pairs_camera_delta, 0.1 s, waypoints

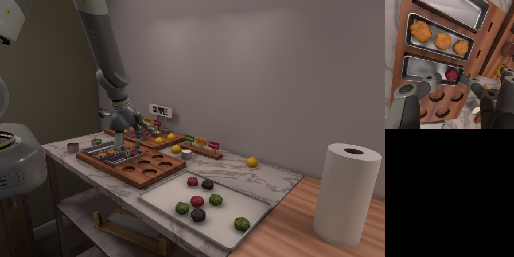R -225 75 917, 7 85 51, 37 -50 78, 41, tips 0 -31 176, 30 115 165, 0 33 179, -30 115 165. Base. Camera 392, 3 -96 -28

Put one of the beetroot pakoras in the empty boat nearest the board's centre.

position x=+5 y=-24 z=-13 rotation rx=-0.3 ry=-0.2 rz=+0.0 grip=+1 thumb thumb_x=+0 thumb_y=-1 thumb_z=+0 index index_x=+0 index_y=+5 index_z=-4 middle middle_x=+0 middle_y=-1 middle_z=-1 ring ring_x=+0 ring_y=+5 ring_z=-4 | base forward=+0 left=+0 turn_left=+0.0
